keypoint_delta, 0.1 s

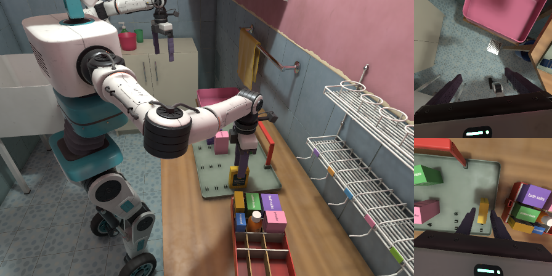R 123 596 605, 0 100 0, 11 0 -99, 44. L -220 461 1313, 0 100 0, 65 0 -76, 128. Base. Camera 687, 1 61 79, 100 -2 0

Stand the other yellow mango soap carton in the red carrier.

R500511500500500500500500500 L500500500 B500500500
